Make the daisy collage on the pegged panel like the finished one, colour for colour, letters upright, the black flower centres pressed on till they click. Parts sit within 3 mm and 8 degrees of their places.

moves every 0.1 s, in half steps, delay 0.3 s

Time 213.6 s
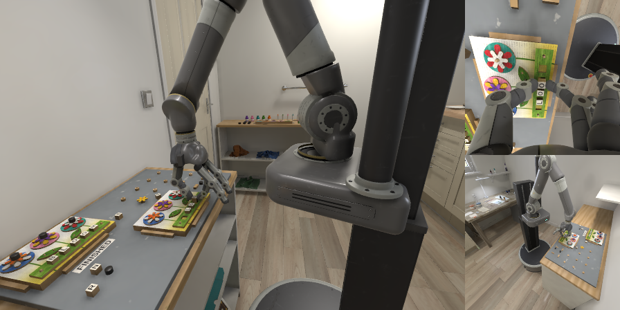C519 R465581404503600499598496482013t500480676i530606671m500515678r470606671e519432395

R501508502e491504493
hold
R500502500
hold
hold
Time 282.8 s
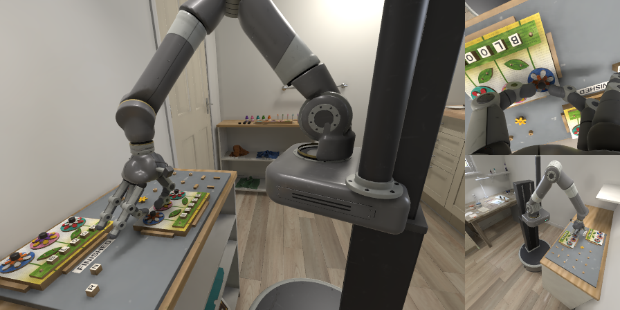C519 R437582384497600496443496418021t500477657i530624658m500521660r470624657e503443409

hold
hold
R498504501t500505501m500495500
R498506501
R500506500m500495500
R500504500t500504500m500495500
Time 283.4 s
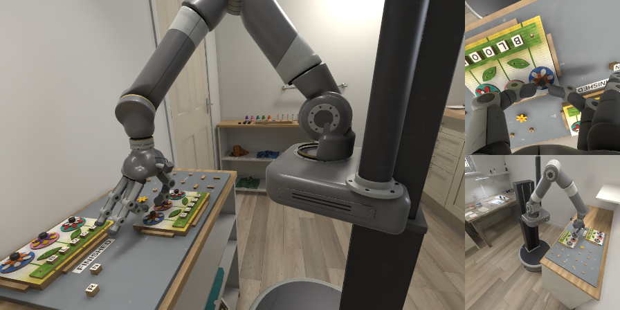C519 R437580384498600496443496418020t500477657i530623658m500520660r470624657e505441409

R500504500t500504500m500495500
R500504500m500495500
R502506499t500504499m500495500
R502510499t500505499m500495500
R500514500
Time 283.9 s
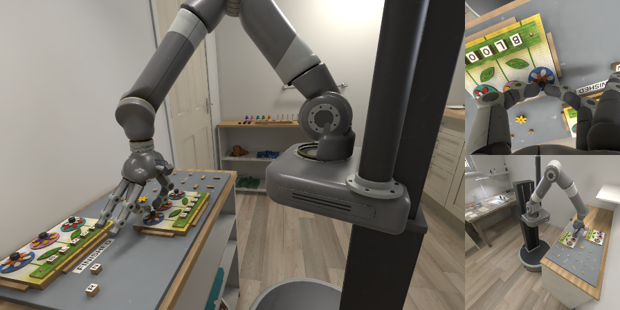C519 R437582384498600496443496418006t500484659i530623658m500512660r470624657e504442410

R501516502t500504500
R501522502t500503500e487512510
R501530502t500501499i500501499m500494497
R500536500t500509494i500498502m500481488r500495505
R500540500t500517489i500494505m500469478r500493506
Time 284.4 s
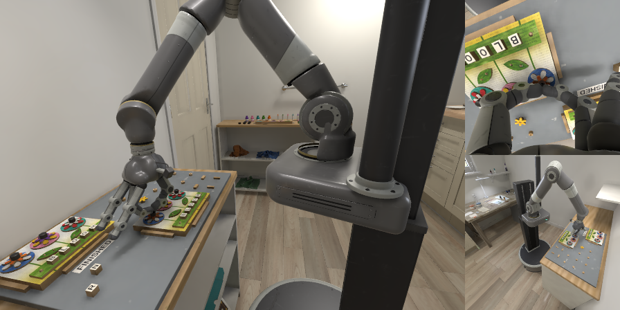C519 R437584384497600496443495418000t500489656i530623658m500508658r470624657e502443410

R501538502t500520489i500491507m500466476r500493506
Rt500519491i500491507m500467478r500492506
R501524502i500494504m500467479r500492506
R501512502i500498502r500492506
R501512502r500492505
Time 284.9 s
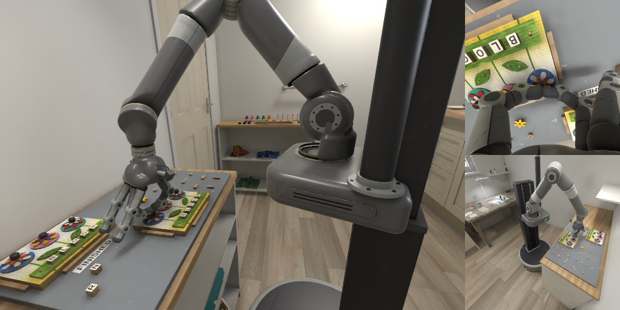C519 R437585384497600497443495418000t500490651i530611668m500507654r470616664e501444410

Ri500501499m500468476
Ri500499501
Ri500496502r500495503
R501514502m500468476r500495503
R501508502t500511494i500503498m500478485r500502499
R501500502t500497501i500513491m500498498r500513491
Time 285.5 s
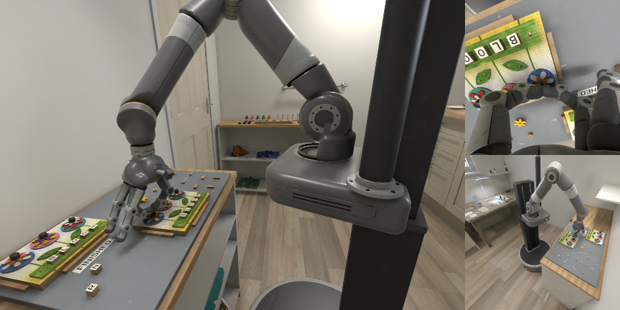C519 R437584384497600496443495418000t500490654i530608670m500506656r470605671e502444410

R501492502t500487504i500514490m500514503r500515490
R501486502t500487504i500512491m500516503r500515489
R503482501i500510492r500512490
R502480499
R500488500
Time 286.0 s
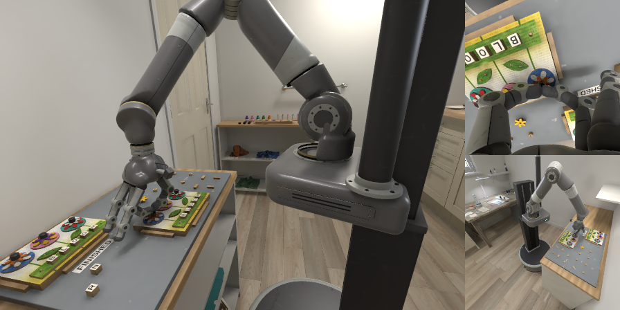C519 R437584384498600496443496418000t500486655i530615665m500509657r470613667e503443411

hold
R500500500t500499500
hold
hold
hold
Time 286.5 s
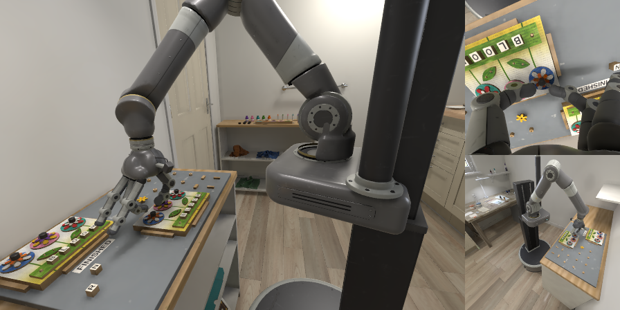C519 R437580384498600496443496418023t500476658i530624658m500522660r470624657e505442410

R500480500t500496500m500504500
R500458500t500487501m500512500
R501436502t500484508m500520513
R502422504t500477517m500523517
R508406508t500473516m500526514
R517398514501500497500t500473510m500523506
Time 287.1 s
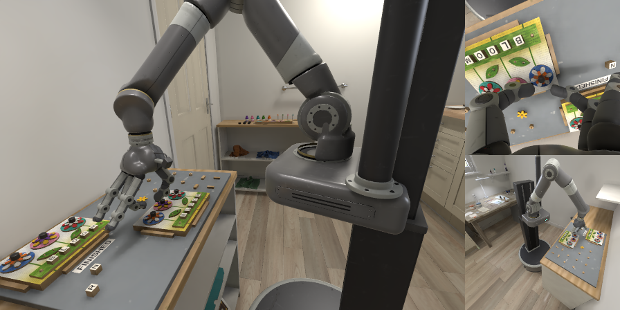C519 R437575384497600496443495418031t500472658i530624658m500527660r470625657e508440410

R532416530503500497500
R542444541505500496500
R546472546t500497499
R543492540503500497500
R531500532
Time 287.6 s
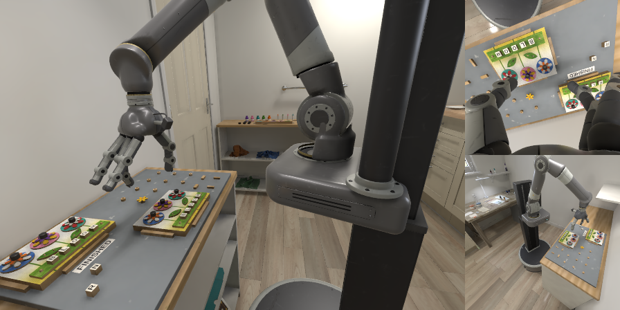C519 R441551388498600497443496418105t500435677i530624658m500563678r470625657e525430405

R521502524
R512502512
hold
R500500500
hold
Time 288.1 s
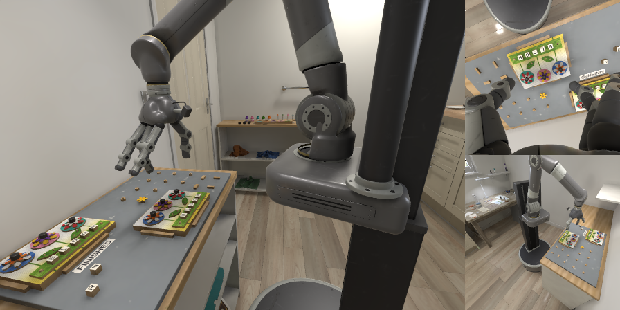C519 R451548397499600499443499418110t500433676i530624658m500565678r470625657e535427401

hold
hold
hold
hold
hold
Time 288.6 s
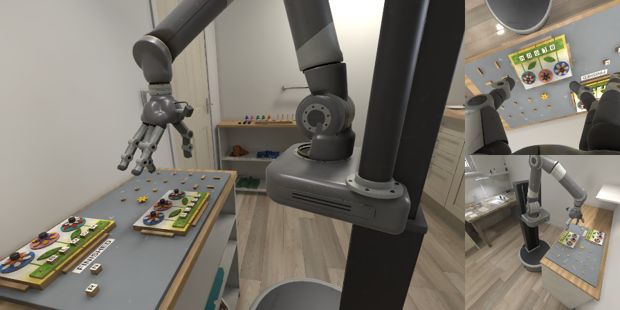C519 R451548398500600500443499418110t500432676i530624658m500565678r470625657e536427401

hold
hold
hold
hold
hold
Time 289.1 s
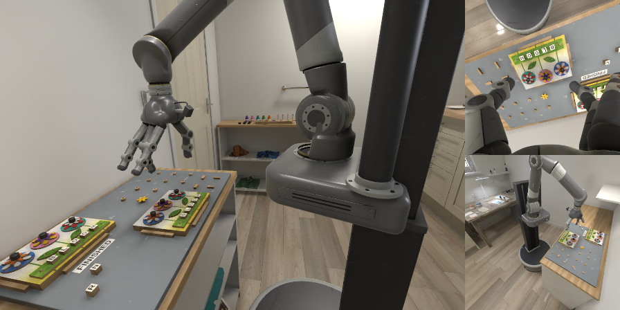C519 R451548398500600500443499418110t500432676i530624658m500565678r470625657e535427401

done
